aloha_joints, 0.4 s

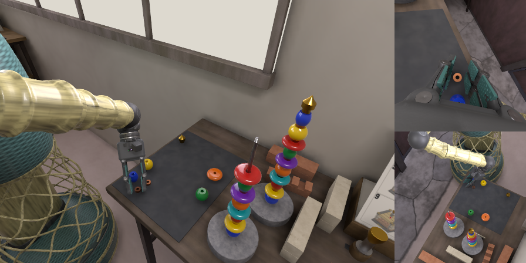R joints 113 5 58 119 86 93 -17, 581 29 33, 37 -55 -75, -82 -57 1, 30. Torso joints 557. Camera 895 -329 605, -24 75 -61, 94 33 3
[1.971, 0.083, 1.015, 2.070, 1.494, 1.631, -0.290, 0.27, 0.557]

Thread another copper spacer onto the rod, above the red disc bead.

[1.969, 0.084, 1.012, 2.069, 1.490, 1.628, -0.289, 0.13, 0.557]
